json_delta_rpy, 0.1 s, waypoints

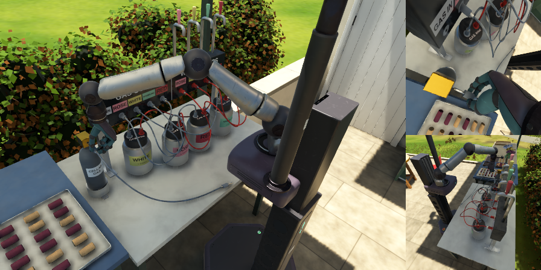R 506 491 304, 7 58 -81, -13 -80 -59, 11, tips 15 34 124, 24 60 125, 6 59 125, -10 43 56, -22 41 51. Base. Camera -287 766 993, 53 -57 -62, -70 -71 5

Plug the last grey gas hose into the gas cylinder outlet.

{"arm": {"position": {"x": 9.7, "y": -0.1, "z": -0.1}, "rotation": {"roll": 0.0, "pitch": -0.3, "yaw": 0.9}, "grip": 0.00, "thumb": {"thumb_x": 4.2, "thumb_y": 17.1, "thumb_z": -6.0}, "index": {"index_x": -2.1, "index_y": -11.0, "index_z": -3.8}, "middle": {"middle_x": 0.1, "middle_y": -7.8, "middle_z": -3.8}, "ring": {"ring_x": -0.1, "ring_y": -0.3, "ring_z": -0.1}, "little": {"little_x": 0.4, "little_y": 0.0, "little_z": 0.0}}, "base": {"forward": -0.1, "left": 0.0, "turn_left": 0.0}}
